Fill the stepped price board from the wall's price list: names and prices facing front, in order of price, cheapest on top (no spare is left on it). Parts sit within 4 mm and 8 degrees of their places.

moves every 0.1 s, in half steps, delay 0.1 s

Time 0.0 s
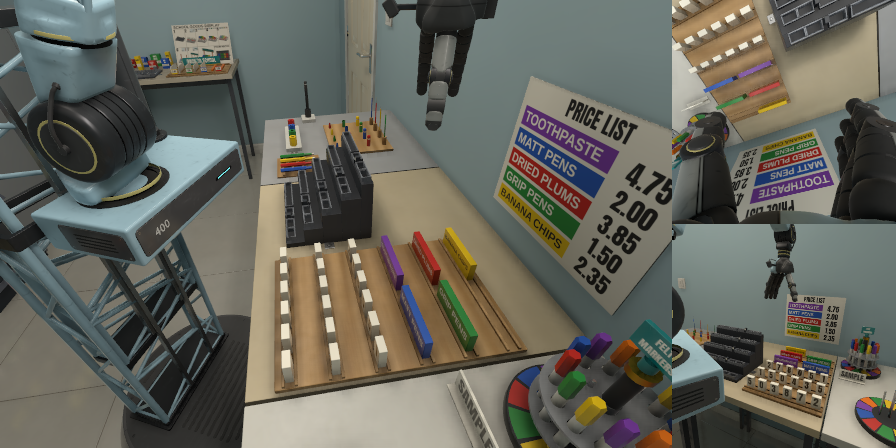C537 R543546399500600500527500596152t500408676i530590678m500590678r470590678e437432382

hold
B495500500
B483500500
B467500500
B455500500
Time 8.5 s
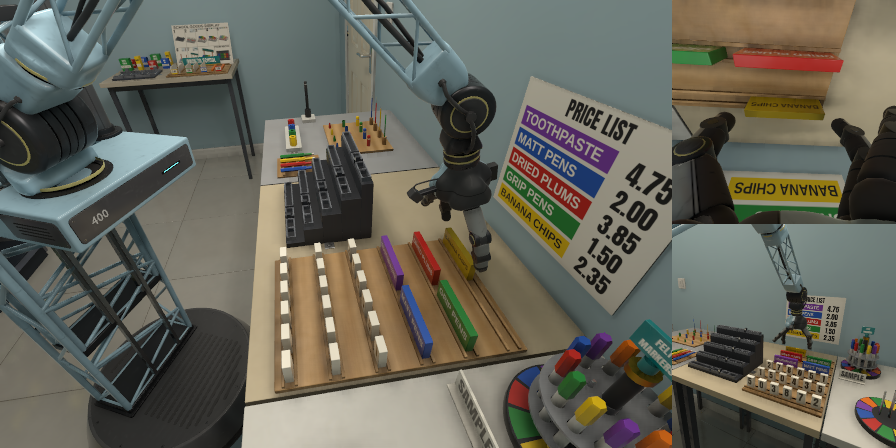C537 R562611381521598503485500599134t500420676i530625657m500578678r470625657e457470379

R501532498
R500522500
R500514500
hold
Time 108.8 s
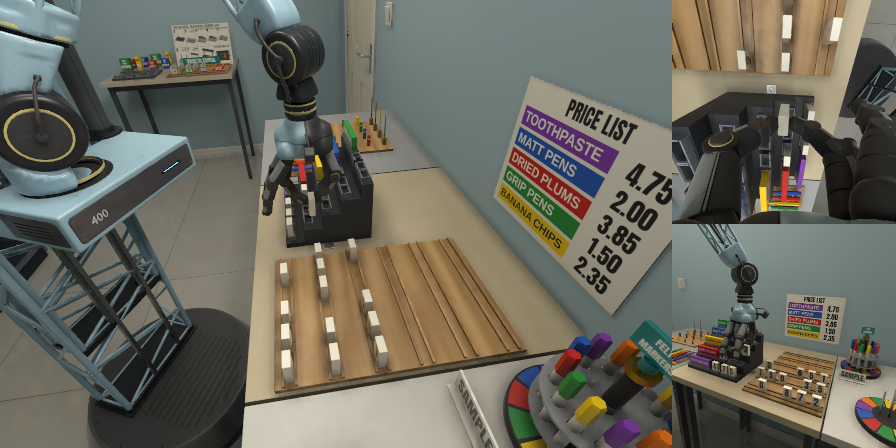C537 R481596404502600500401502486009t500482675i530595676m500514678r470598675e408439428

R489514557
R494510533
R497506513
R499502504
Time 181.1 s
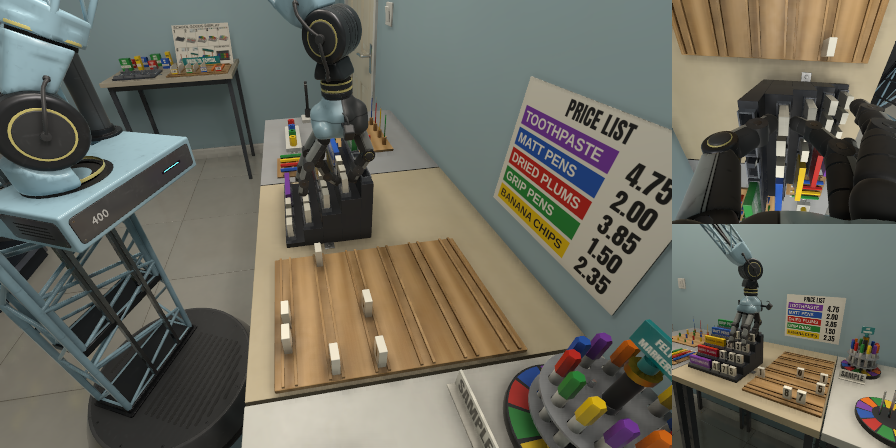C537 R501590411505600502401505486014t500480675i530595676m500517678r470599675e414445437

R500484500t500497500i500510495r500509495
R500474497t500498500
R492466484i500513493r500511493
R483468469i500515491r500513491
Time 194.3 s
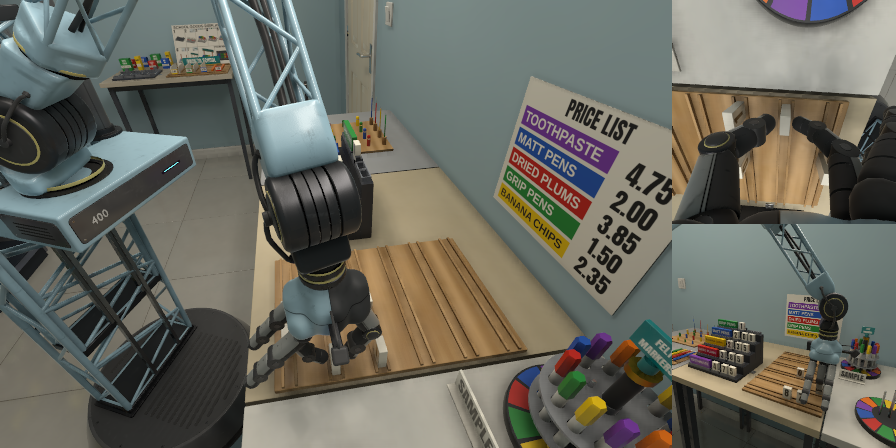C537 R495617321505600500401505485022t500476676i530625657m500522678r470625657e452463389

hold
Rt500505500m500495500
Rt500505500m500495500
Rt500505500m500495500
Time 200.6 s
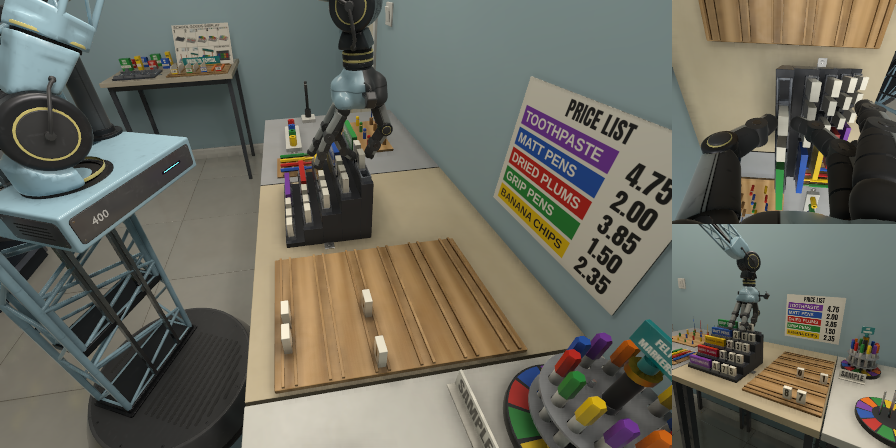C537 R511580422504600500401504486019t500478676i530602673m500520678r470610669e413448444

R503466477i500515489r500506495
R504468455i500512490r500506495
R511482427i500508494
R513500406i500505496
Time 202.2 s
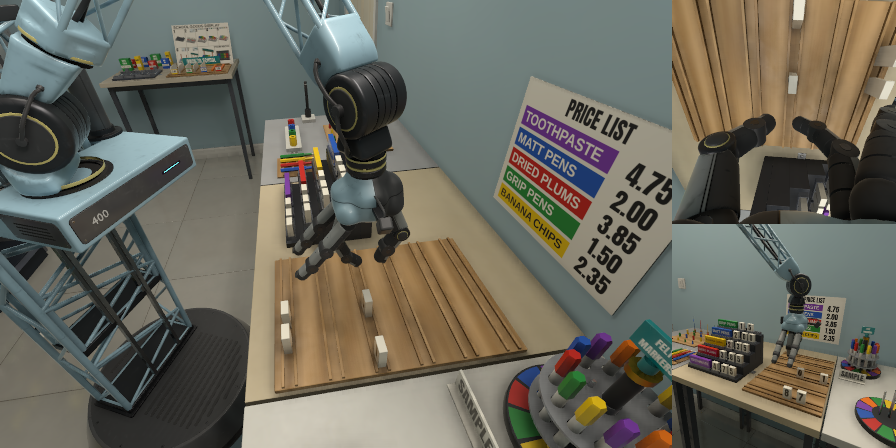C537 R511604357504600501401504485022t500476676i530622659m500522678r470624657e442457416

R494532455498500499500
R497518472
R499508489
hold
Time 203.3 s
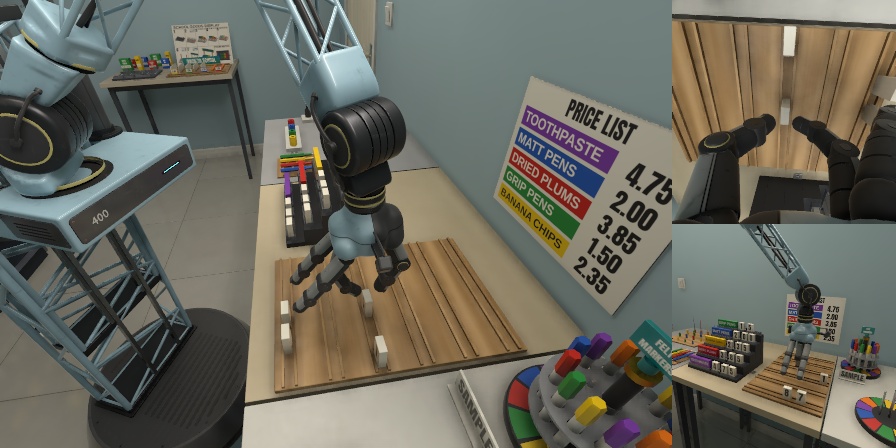C537 R510610348505600500401505485022t500476676i530622660m500522678r470624657e448461409

R502528501
R502526501
R500518500501500498500
R500512500
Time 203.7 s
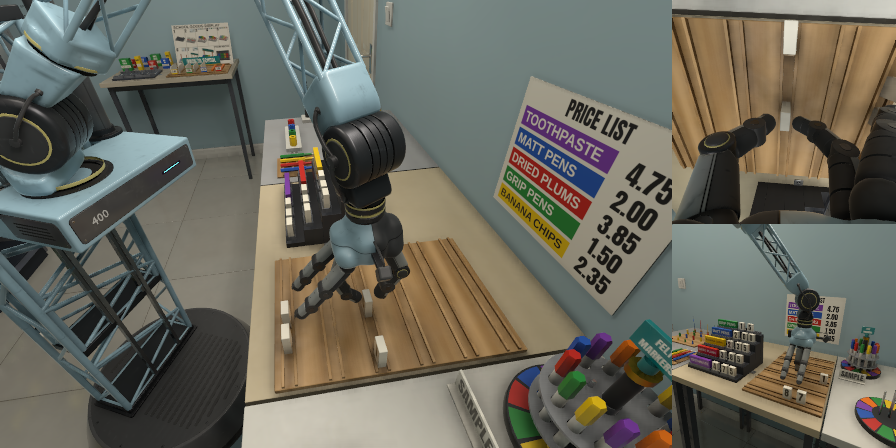C537 R510616349505600500401505485022t500476676i530622660m500522678r470624657e451464408

hold
hold
hold
R498500499
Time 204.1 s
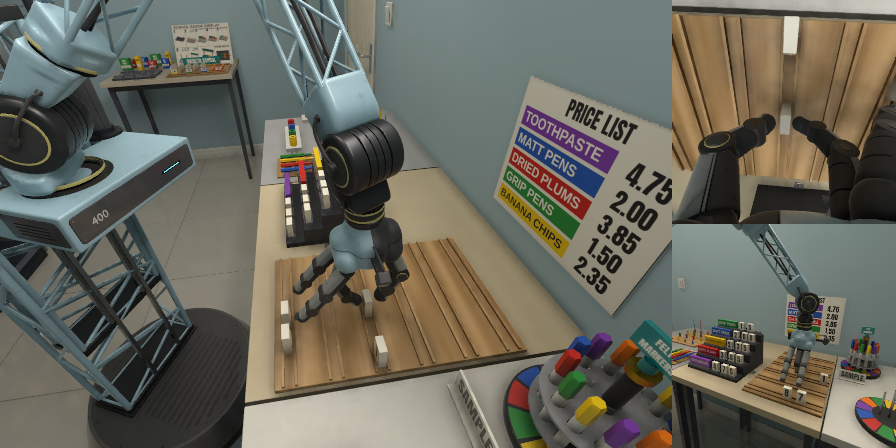C537 R510617349505600501401506485022t500476676i530622660m500522678r470624657e452464407

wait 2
Rt500504500i500503497m500496500
Rt500505500m500495500
Rt500505500m500495500
Rt500505500m500495500
Rt500505500m500495500
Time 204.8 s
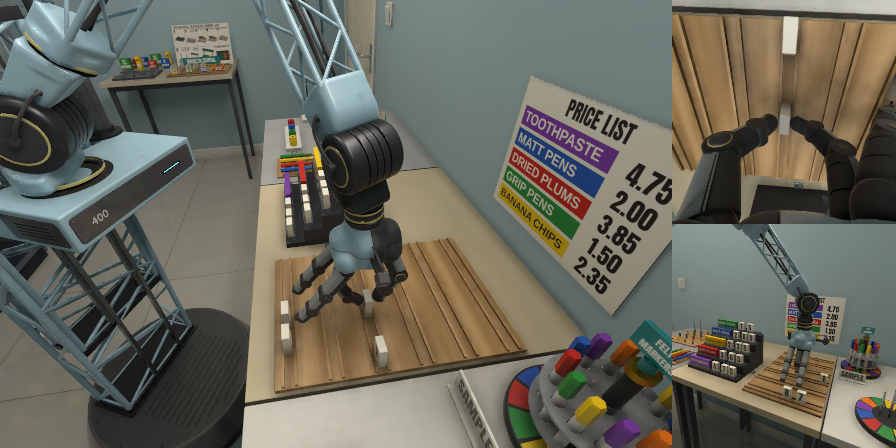C537 R510617349505600501401506485014t500480676i530621660m500518678r470624657e452464407

Rt500501500m500499500
Rt500503498i500503498m500494497r500498501
Rt500507497i500499501m500488495r500493506
Rt500509496i500494505m500484493r500493506
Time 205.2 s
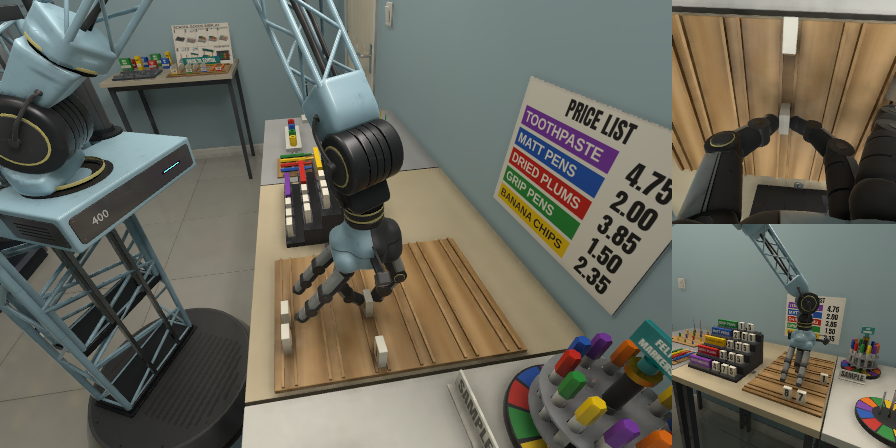C537 R510617349505600501401506485011t500482676i530622659m500516678r470623658e452464407

Ri500492506r500492506
R500492500t500509496i500491507r500492506
R500480500i500492506r500492506
R500462510t500509497i500492505r500492505
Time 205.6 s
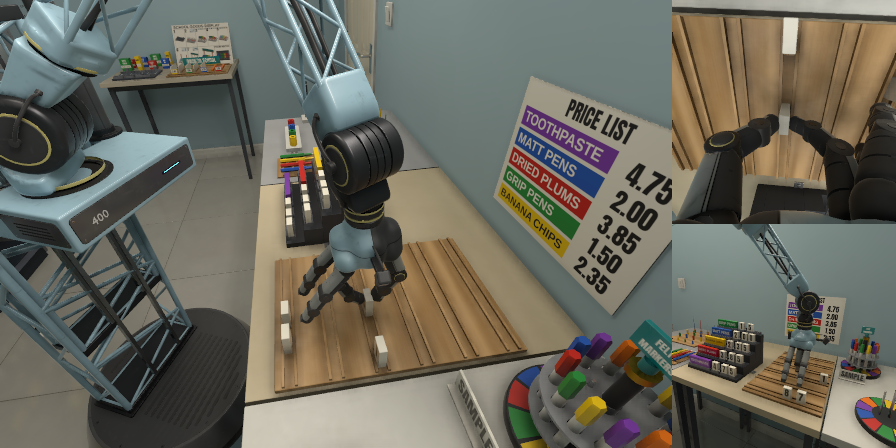C537 R510616349505600501401505485009t500483675i530614666m500515678r470614665e451464407

R501442528r500492505
R502428550500498503500i500497502r500492505
R503428568i500494503r500492505
R506436581r500492504
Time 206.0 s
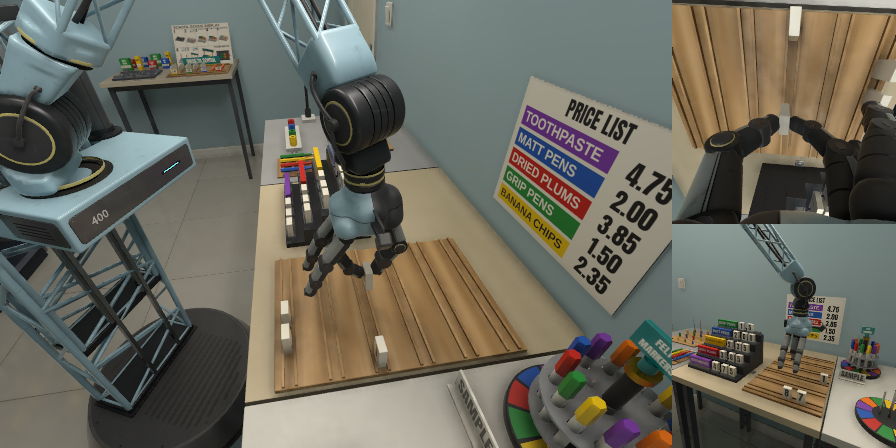C537 R510603356505600501401505485009t500483675i530607670m500515678r470605671e444458412

R505440588500500503500i500496502r500494503
R504444589499500504500i500496502r500495502
R505446591i500495502r500496502
R504448592
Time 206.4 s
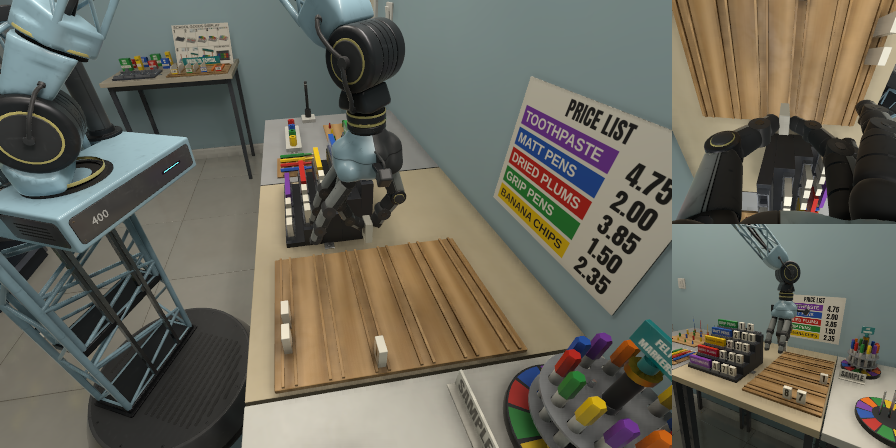C537 R511590375503600501401503485009t500483675i530601674m500515678r470597675e433451423

R503446591500500503500
R503448591i500497501e457488542
R505450591500500503500
R505454588
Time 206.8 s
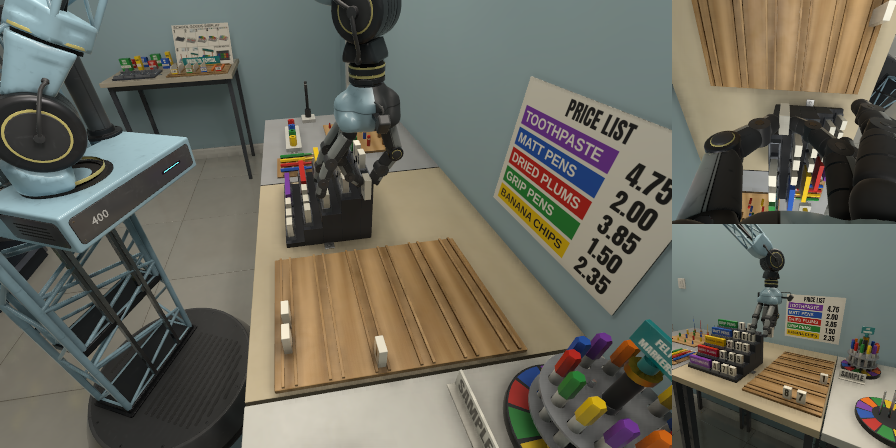C537 R512579395502600500401502485009t500483675i530595676m500515678r470595676e422447432

R503462578500500503500
R503474561
R502490540
R502500520
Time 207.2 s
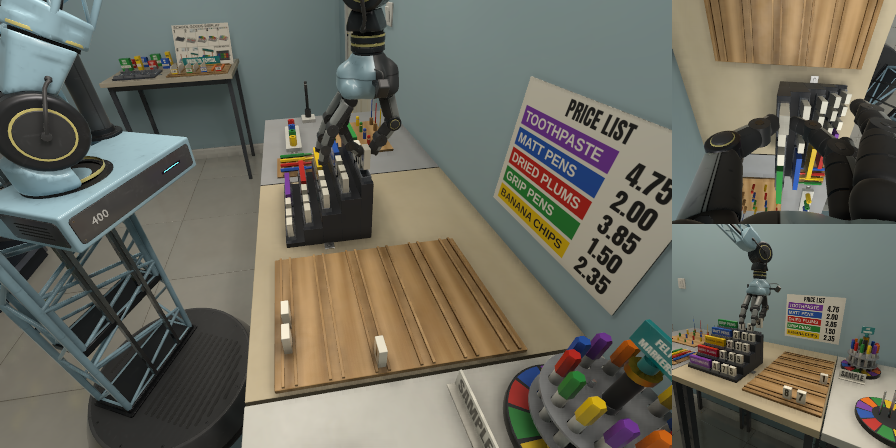C537 R513572411501600500401501485009t500483675i530594676m500515678r470595677e415446438

R501500506
hold
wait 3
R500500500
hold
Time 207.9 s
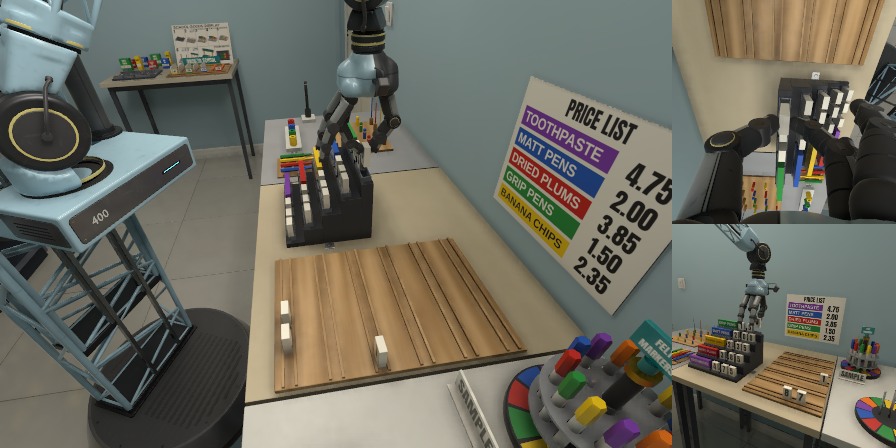C537 R513572412501600500401501485009t500483675i530594676m500515678r470595677e415446439

hold
R499510502500500497500
R495520504499500494500
R495524504499500494500
R498520503
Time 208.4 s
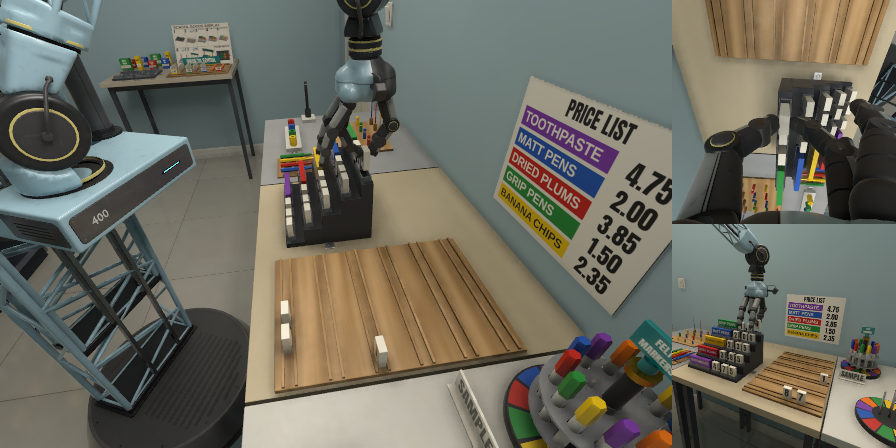C537 R513575413503600500401503485009t500483675i530594676m500515678r470595677e415446439

R499518502
R500516500
R500514500
R500512500
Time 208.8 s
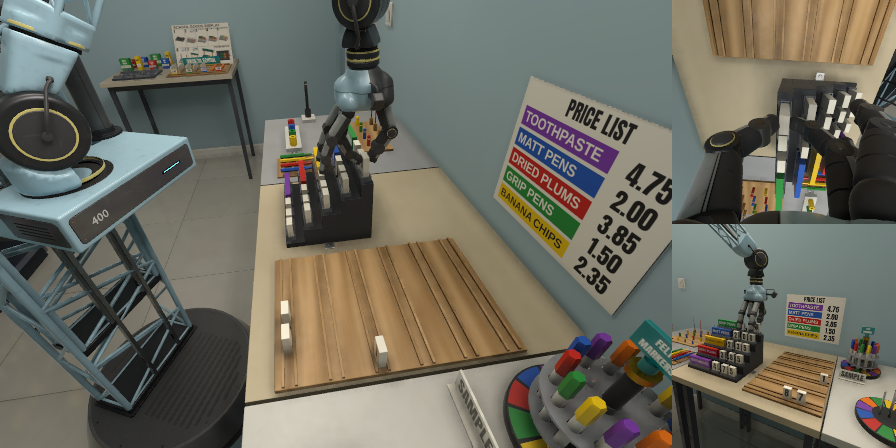C537 R513578413504600500401504485009t500483675i530594676m500515678r470595677e416447440

R498510499
R498508499
hold
R500502500
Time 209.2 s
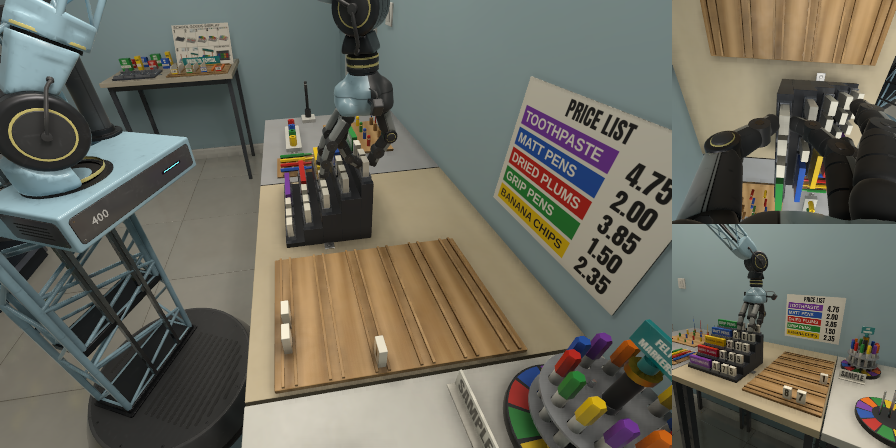C537 R513580413504600500401504485009t500483675i530594676m500515678r470595677e417448440

hold
hold
hold
Re501508516
Re502514530
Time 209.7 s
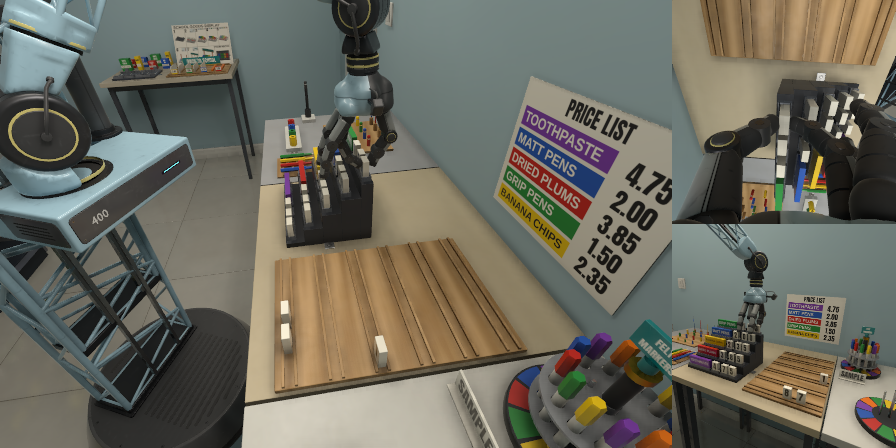C537 R513580413504600500401504485009t500483675i530594676m500515678r470595677e417448440

R500502500e501516534
Re501518534
Re501520534
Re501520534
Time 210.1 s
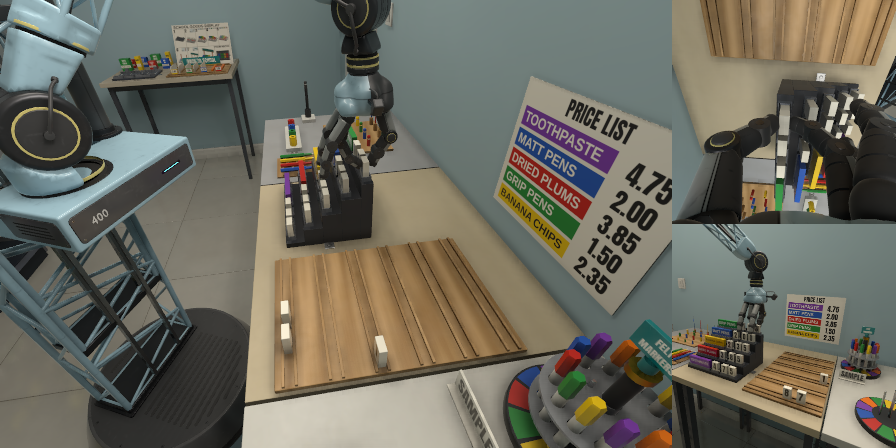C537 R513580413504600500401504485009t500483675i530594676m500515678r470595677e417451447

Re502522537
Re502524537
Re502524537
Re502526537
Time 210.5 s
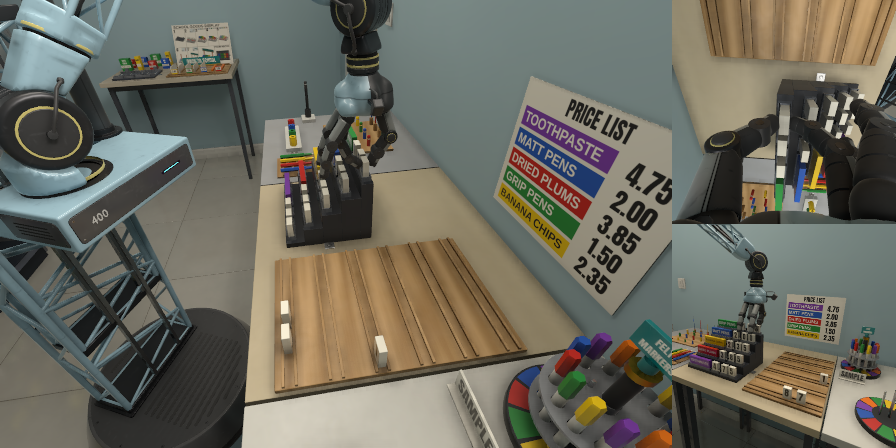C537 R513580413504600500401504485009t500483675i530594676m500515678r470595677e417455454

Re503528538
Re505530536
Re505530536
Re505532536
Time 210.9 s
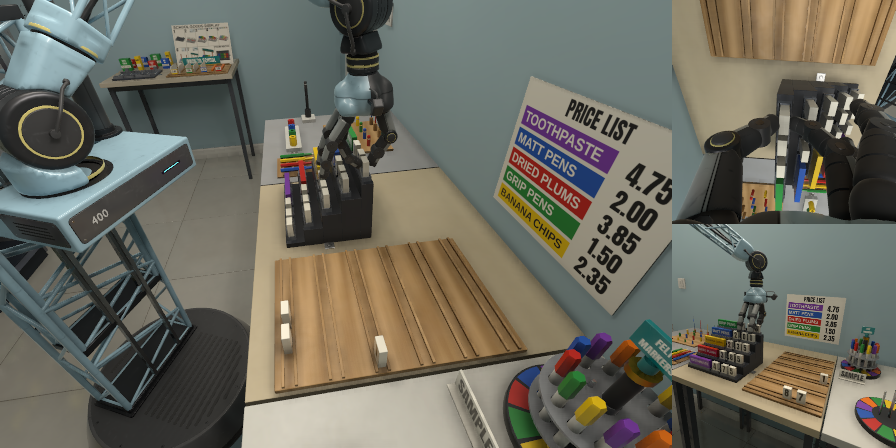C537 R513580413504600500401504485009t500483675i530594676m500515678r470595677e418461462

Re505534536
Re505536536
Re505536536
Re506538535
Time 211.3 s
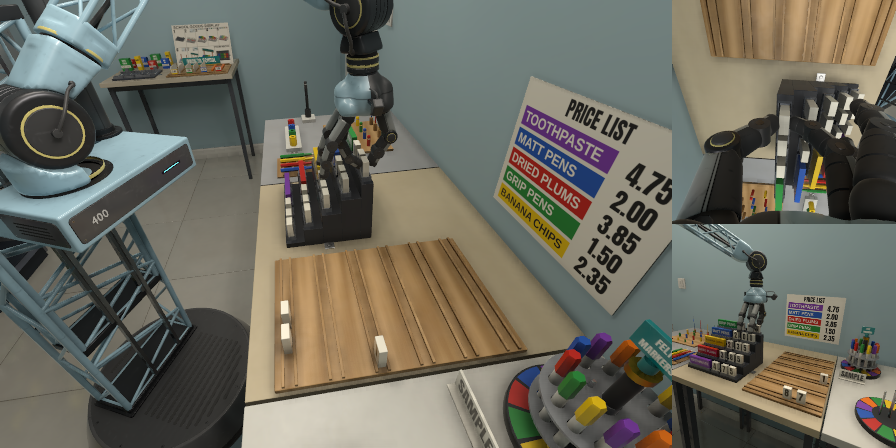C537 R513580413504600500401504485009t500483675i530594676m500515678r470595677e419468470

R500502503e506540535
Re507542533
R500502500e507544533
Re508544532
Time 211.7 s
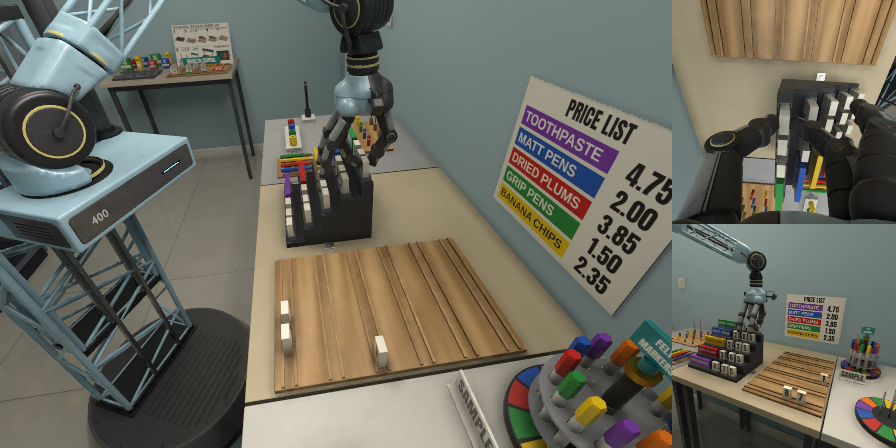C537 R513580413504600500401504485009t500483675i530594676m500515678r470595677e420476477

Re509546530
Re509548530
Re509550530
Re509550527
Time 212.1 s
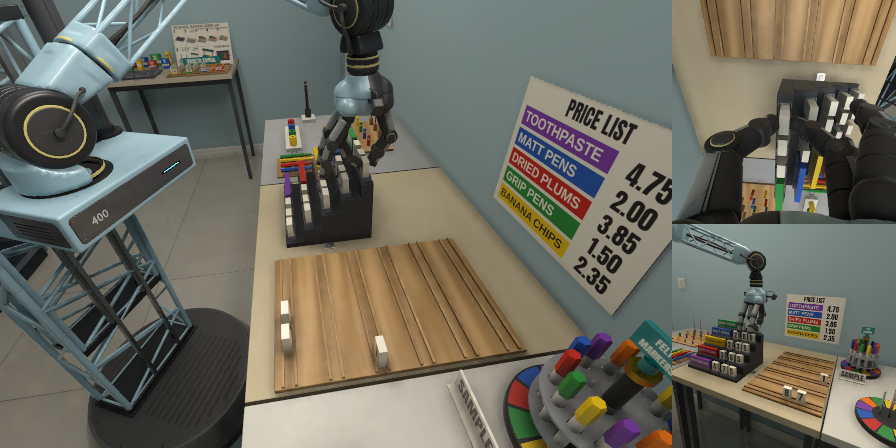C537 R513580413504600500401504485009t500483675i530594676m500515678r470595677e422486484

Re510550526
Re510550523
Re511552521
Re512554520
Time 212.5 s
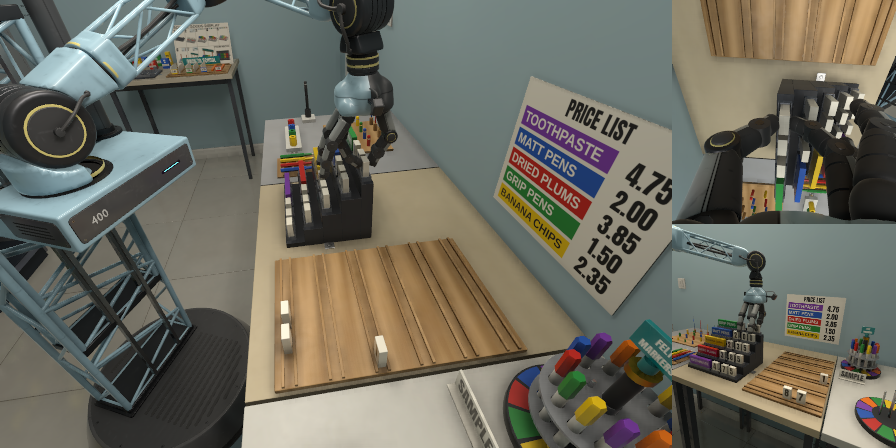C537 R513580413504600500401504485009t500483675i530594676m500515678r470595677e424497489

Re512556520
Re512554517
R500502500e513556515
Rt500504498m500493497e511546511
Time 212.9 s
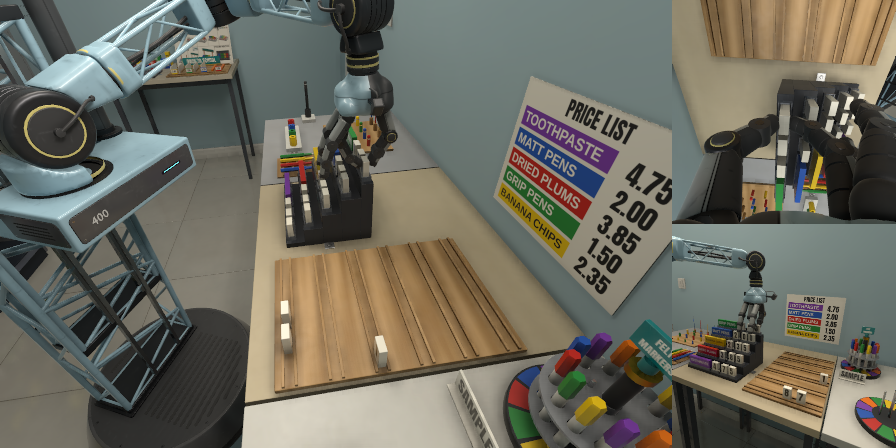C537 R513580413504600499401504485009t500483675i530594676m500515678r470595677e426508493

R497502500t500501500m500499500
Rt500499500m500501500
Rt500499500
Rt500499500m500501500
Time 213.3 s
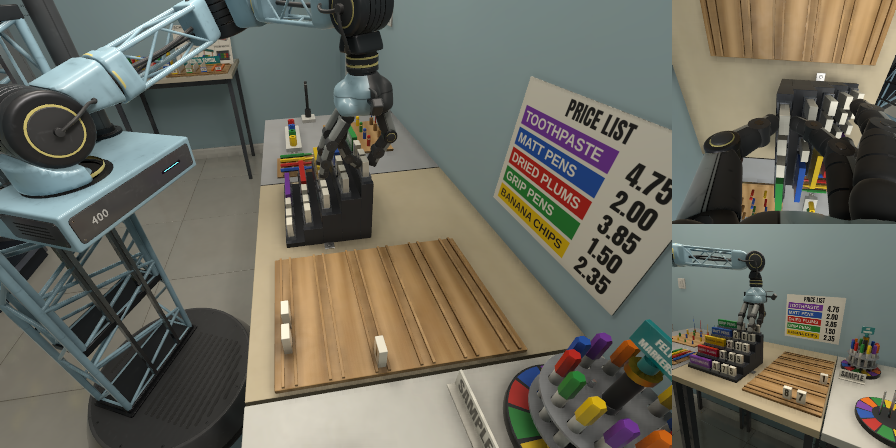C537 R512580413504600500401504485011t500482676i530594676m500516678r470595677e427514495

Rt500499500
R498498499t500495500i500502499m500505500r500502499
R498496499t500490500i500515492m500509500r500516492
R500490500t500488500i500520489m500511500r500522487
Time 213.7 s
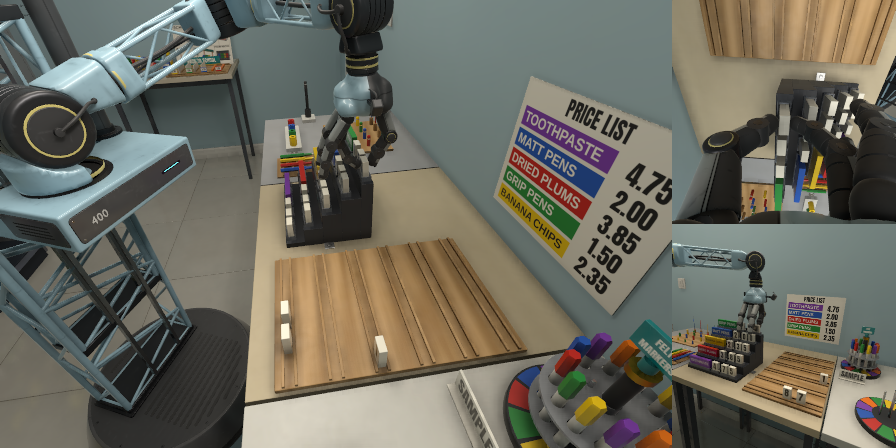C537 R512581413504600500401504485014t500480676i530595676m500518678r470595676e427514495

R500480500t500487500i500517490m500512500r500522486
R494464501t500488500i500514490m500512500r500515488
R485442503t500488500i500512491m500512500r500510492e484476501
R465432506t500488500m500512500e469470507
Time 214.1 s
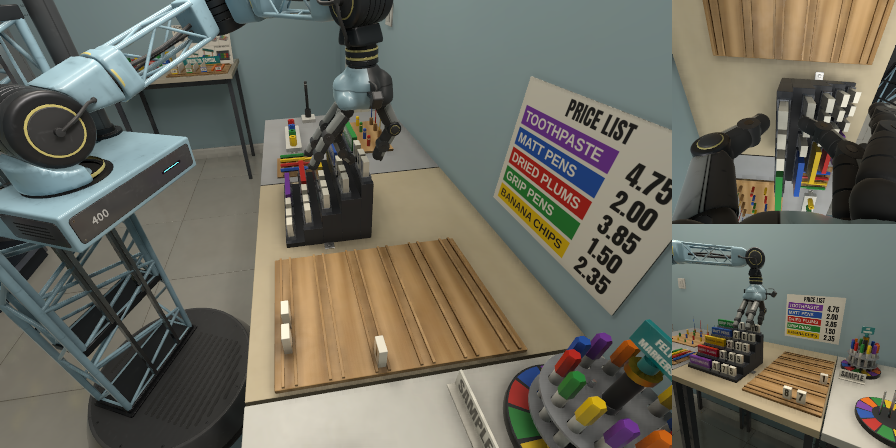C537 R512576413504600500401504485041t500467676i530614665m500531678r470619662e426511494

R442438513t500488500i500506495m500512500r500505496e449468516
R422452518t500491500m500508500e435474525
R410466521e424482532
R404478522r500502498e421490533
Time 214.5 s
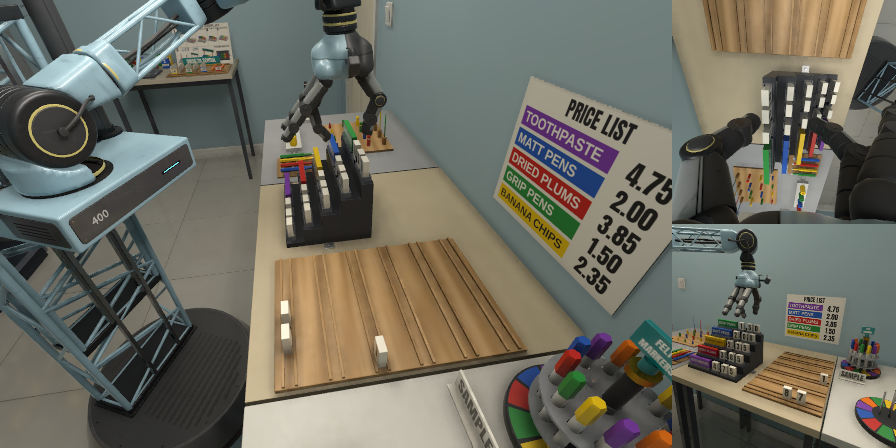C537 R500563416504600500401504485067t500454676i530624658m500545678r470623659e416505498

R402484522e419496533
R403486523e418500530
R403488521e415500528
R408490520r500503497e419502523
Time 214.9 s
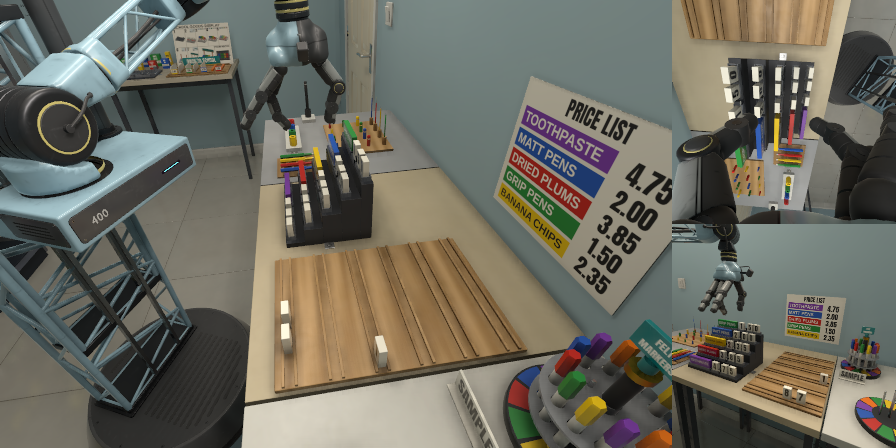C537 R480559421505600500401505485071t500452676i530624657m500546678r470623659e398503505

R420490518e430504519
R441492514e446504514
R463496509e467504507
R479498504
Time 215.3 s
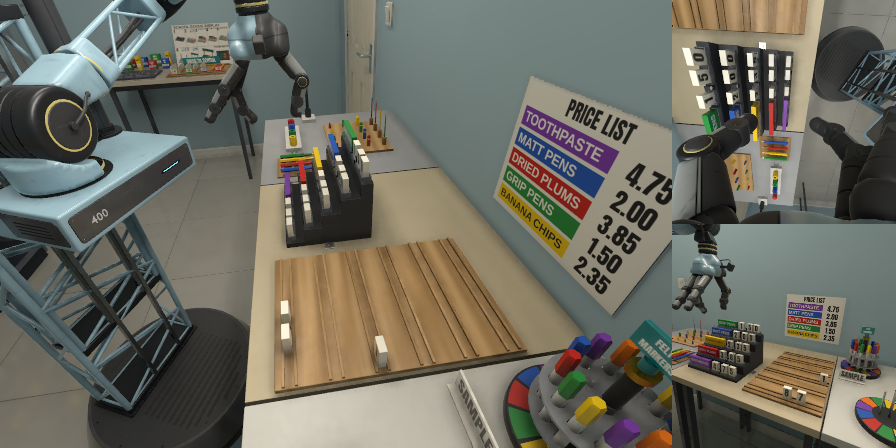C537 R463556425505600500401505485071t500452676i530625657m500546678r470622659e382504509

hold
hold
hold
hold
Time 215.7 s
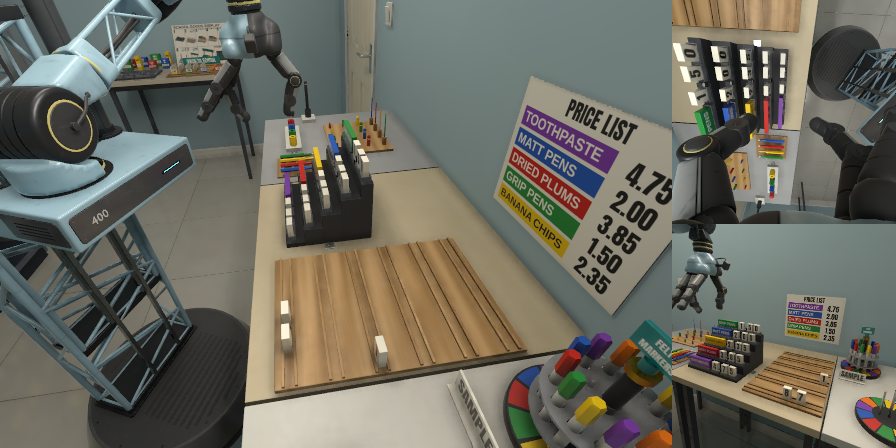C537 R460556425504600500401504485071t500452676i530625657m500546678r470622659e380504510

R498500499
hold
hold
hold
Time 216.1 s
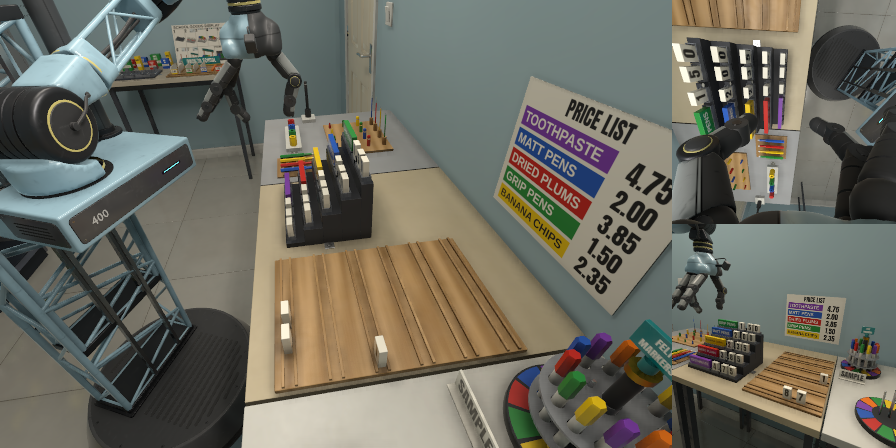C537 R460556425504600500401504485071t500452676i530625657m500546678r470622659e380504509

hold
hold
hold
hold
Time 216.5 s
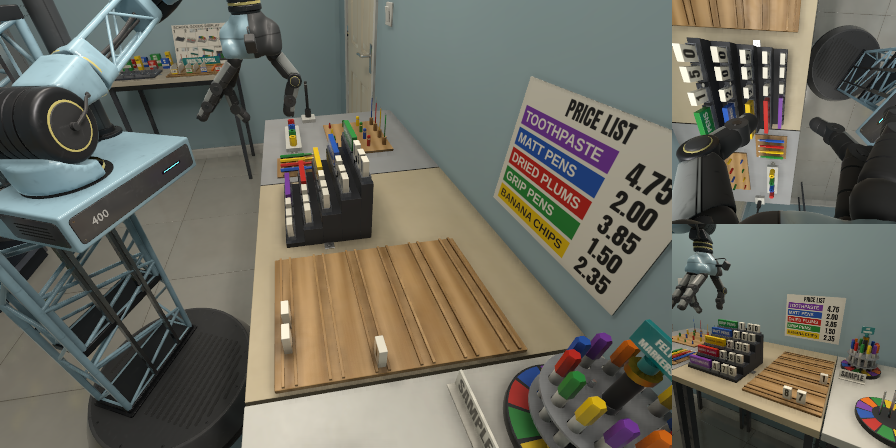C537 R460556425504600500401504485071t500452676i530625657m500546678r470622659e380504509

done
